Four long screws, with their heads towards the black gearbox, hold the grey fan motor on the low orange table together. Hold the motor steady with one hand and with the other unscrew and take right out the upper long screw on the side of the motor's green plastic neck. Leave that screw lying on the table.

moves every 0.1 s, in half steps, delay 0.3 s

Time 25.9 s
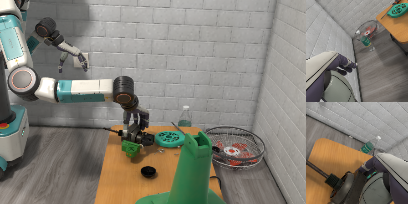C525 R486653519497600494547507588072t516502623i521589623m503589623r488582620l472583606e398601497 L412624604500600500402500479093t515510622i521397619m504395623r487394619l472399598e330624634

R491490528500532500500
R491490528498532500500
R490492530498530498500
R490492530500530500500
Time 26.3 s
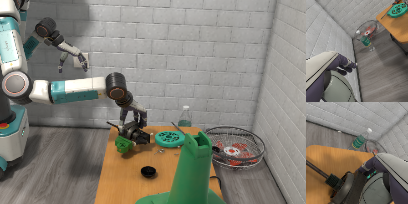C525 R483653527495600495569507572072t515502623i521589623m503589623r488582620l472583606e390606499 L412624604500600500402500479093t515510622i521397619m504395623r487394619l472398598e330624634

R491490528500530500500e480526529
R491490528500530500500e480526533
R488492529500530500500e482524531
R489490527498530500500e484522533
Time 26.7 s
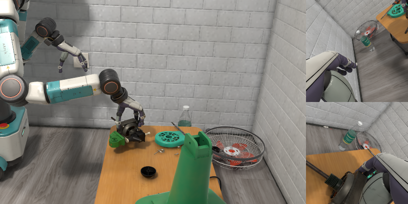C525 R481653533494600496584507554072t515502623i521589623m503589623r488582620l472583606e385611504 L412624604500600500402500479093t515510622i521397619m504395623r487394619l472398598e330624634

R491490528498530500500e486520535
R493490528500530500500
R493496522500524500500t502549486i499467497m501483497
R493500516500516500500
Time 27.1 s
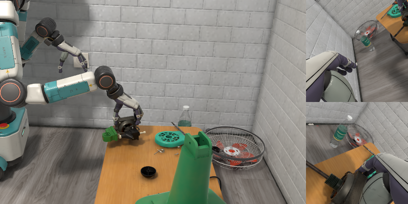C525 R479653538493600498593507536072t515502623i521589623m503589623r488582620l472583606e382616509 L412624604500600500402500479093t515510622i521397619m504395623r487394619l472399598e330624633

R496504508
R498504504
R500502500
hold
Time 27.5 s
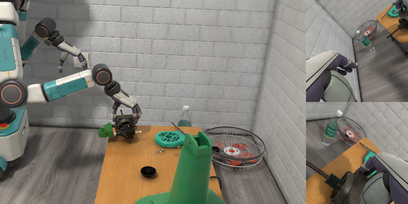C525 R477654543493600499598507518072t515502623i521589623m504589623r488582620l472583606e379619516 L412624604500600500402500479093t515510622i521397619m504395623r487394619l472399598e330624634

R500496500
hold
hold
R500502500t501526497i499483500m500491499
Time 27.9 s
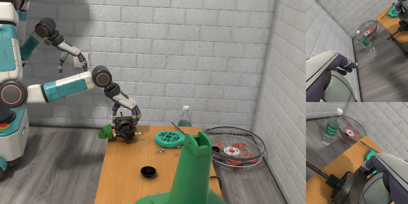C525 R477656543493600499598507517072t514503623i521589622m504590623r488582620l472583606e379619517 L412624604500600500402500479093t515510622i521397619m504395623r487394619l472399598e330624634

Rt500499500i500499500m500499500
Ri500501500m500501500r500501500l500501500
R496502500t500499500r500501500
Rr500502500l500502500
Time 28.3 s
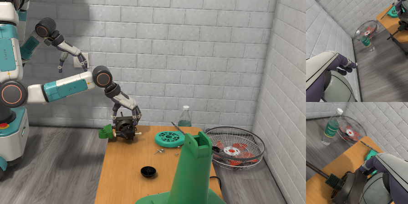C525 R478656543493600499598507517073t514503623i521590622m504591623r488582620l472583606e379619517 L412624604500600500402500479093t515510622i521397619m504395623r487394619l472399598e330624634

Rt500499500i500499500m500501500r500502500
Rt500496499i500502500m500504500r500506500l500505498
Rt501495499i500505499m500509500r500512500l500508497
Rt501495499i500507498m500511500r500513500l501508497
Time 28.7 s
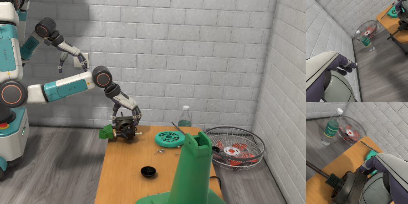C525 R477656543493600499598507517078t514500623i522593622m504593623r488583620l472584606e379619517 L412624604500600500402500479093t515510622i521397619m504395623r487394619l472398598e330624634

Ri499506498l500508496
Ri500502499m500503499r500506500l500507497
Ri500499500m500499500
Rm500497500
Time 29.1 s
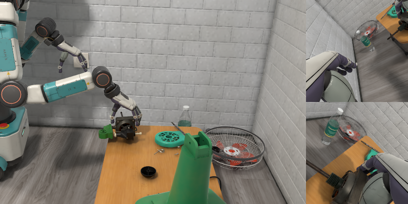C525 R477656543493600499598507517091t515495622i522599620m504603623r488596620l472593603e379619517 L412624604500600500402500479093t515510622i521397619m504395623r487394619l472399598e330624634

Rt500501500
R500492500t500501500m500497500
R500482500
R500468500
R500456500
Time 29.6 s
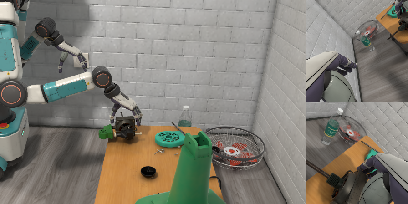C525 R477656543493600499598507517091t515494622i521600620m504602623r488600620l472598600e379619517 L412624604500600500402500479093t515510622i521397619m504395623r487394619l472399598e330624634

R500456500
R500466500
R500478500
hold
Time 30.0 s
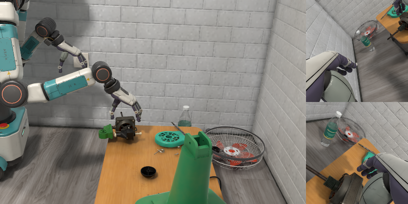C525 R477650543493600499598507518090t515495622i521600620m504600623r488600620l472598600e380619516 L412624604500600500402500479093t515510622i521397619m504395623r487394619l472399598e330624634

hold
hold
R510498503t500503500i500501500m500497500r500498500l500498501
R524498505500498498500t500507500i500498501m500493500r500495500l500495502
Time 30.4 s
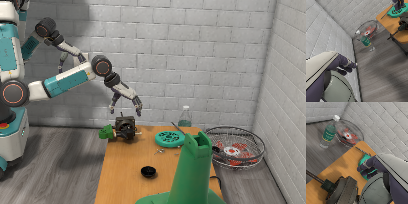C525 R477645543493600499598507517090t515495622i521600620m504600623r488600620l472598600e382618515 L412624604500600500402500479093t515510622i521397619m504395623r487394619l472399598e330624634

R544496508500494496500t500509500i500494502m500491500r500492499l500492503
R559496511500490494500t500511500i500491502m500489500r500490499l500493503
R571494514502490494500t500511500i500490502m500489500r500490500l500496502
R573496516502490494500t500509500i500490501m500489500r500490500l500497502
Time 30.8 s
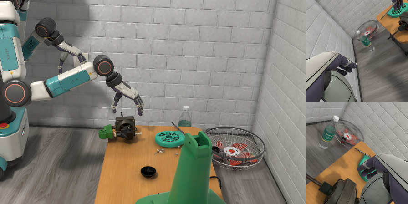C525 R480645544494600499598506518085t515498622i521600620m504597623r488598620l472596601e384618516 L412624604500600500402500479093t515510622i521397619m504395623r487394619l472398598e330624634

R573500514502490494500t500507500i500490501m500489500r500489500l500495502
R569506512502490494500t500505500i500490500m500489500r500489500l501492502
R564514509502490494500t500505500i500490500m500489500r500489500l501490502
R560522507502490496500t500505500i500489500m500494500r500489500l500490502
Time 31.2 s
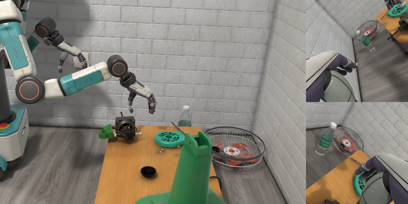C525 R497644547498600500596502527057t515512622i521586623m504582623r488584620l472589604e400614519 L412624604500600500402500479093t515510622i521397619m504395623r487394619l472399598e330624634

R560524507504490496500t500506500i500489500m500494500r500495500
R560524507504490496500t500507500i500495500r500496500l500493501
R558526505502490496500t500507500i500496500l500493500
R558526505502490496500t500504500
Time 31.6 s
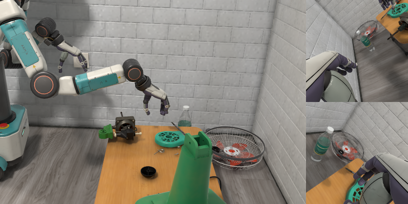C525 R510648549500600501594499533041t515517622i521575623m504571623r488572620l472578607e408611522 L412624604500600500402500479093t515510622i521397619m504395623r487394619l472399598e330624634

R556524505502492498500t500505500i500498500
R552522505502492498500t500506498i500496499m500498499
R538516504502494498500t500503500i500499500m500500499
R522510501502496498500
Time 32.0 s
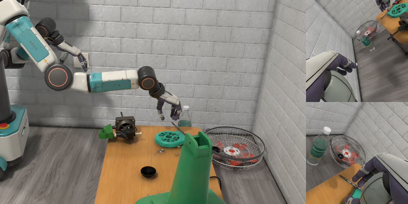C525 R525654551502600504591496541028t515525622i521568623m504567623r488568619l472569607e424602529 L412624604500600500402500479093t515510622i521397619m504395623r487394619l472398598e330624634

R508504500500498498500m500501500
R502500500
hold
hold
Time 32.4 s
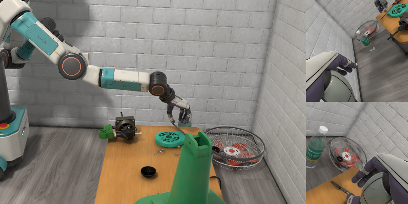C525 R532657552503600506589495545023t515529622i521566623m504567622r488568619l472569607e430596533 L412624604500600500402500479093t515510622i521397619m504395623r487394619l472398598e330624634

R500502500
R500504500
R500508500
R500514500
R500520500
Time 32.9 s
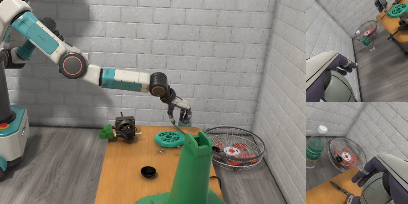C525 R532658552503600505589495545024t515528622i521567623m504567622r488568619l472569607e431596533 L412624604500600500402500479093t515510622i521397619m504395623r487394619l472398598e330624634

R500520498
R500518498
R500516500
R500512500
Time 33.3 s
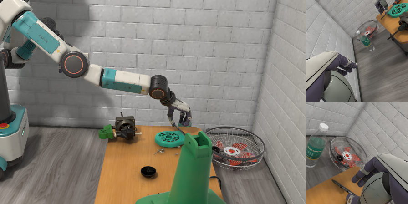C525 R532662552503600505589495545024t515528622i521567623m504567622r488568619l472569607e432594535 L412624604500600500402500479093t515510622i521397619m504395623r487394619l472398598e330624634

R500506500
R500502500
hold
hold
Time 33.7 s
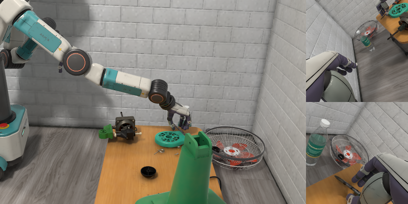C525 R532665551503600505589495545024t515528622i521567623m504567622r488568619l472569607e434593536 L412624604500600500402500479093t515510622i521397619m504395623r487394619l472399598e330624634

R500498500
Rt500503500i500498500r500498500l500497500
Rt500506499i500494499m500496500r500495500l500493500
Ri500494499r500495500
Rt500505499i500495499m500496500r500495500
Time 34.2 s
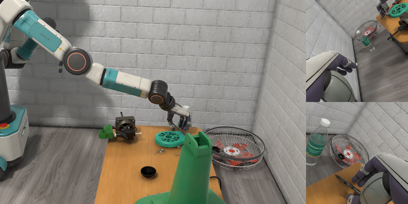C525 R532666551503600505589495545023t515528622i521567623m504567622r488568619l472569607e434593537 L412624604500600500402500479093t515510622i521397619m504395623r487394619l472398598e330624634

Rt500503500i500498500m500496500r500495500l501497500
Rt500503500m500496500r500495500
Rm500496500r500495500
Rt500503500i500498499m500496500r500495500l500498500
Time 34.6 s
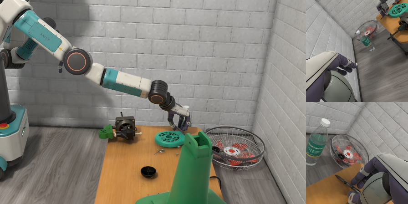C525 R532666551503600505589495545011t515535621i521560622m504562622r488561620l472562607e434593537 L412624604500600500402500479093t515510622i521397619m504395623r487394619l472399598e330624634

Rt500503500i500495499m500496500r500494500l500498500
Rt499504501i500499500m500496501r500500499l500498500
Rt500499500i500502500m500498500r500501499l500498500
Ri499500500m500501500l500498500
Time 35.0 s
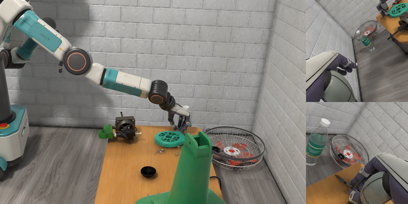C525 R532665551503600505589495545006t516537622i521559622m504558623r487557620l473560607e434593537 L412624604500600500402500479093t515510622i521397619m504395623r487394619l472399598e330624634

Ri500496499l500498500
Rt500499500l500497500
Ri500496499l500497499
Rt501509497i500497499m500497499r500499500
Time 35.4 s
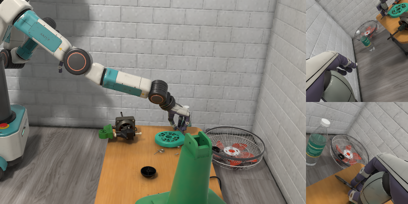C525 R532665551503600505589495545006t515536622i521558622m504557623r487557619l472557607e434593537 L412624604500600500402500479093t515510622i521397619m504395623r487394619l472398598e330624634

Rt503526488i499488496m501492497r501497499
Rt506539476i499480491m501487494r501495498
Rt507540473i498476489m501487493r501493497
Rt506538474i499474487m501486493l500499500
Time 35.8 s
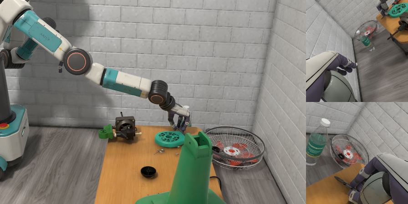C525 R532666551503600505589495545003t515537622i521555621m504557623r487557619l472554607e434593537 L412624604500600500402500479093t515510622i521397619m504395623r487394619l472398598e330624634

Rt506536475i499472486r500496499
hold
Rt505537475
hold
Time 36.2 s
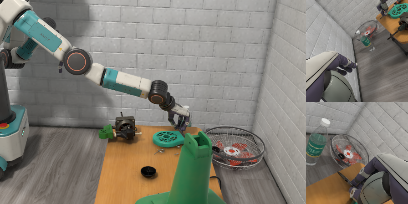C525 R532666551503600505589495545000t517542620i521556621m505555622r488554618l472553606e434593537 L412624604500600500402500479093t515510622i521397619m504395623r487394619l472398598e330624634

hold
R500496500
R500492500
R500488500
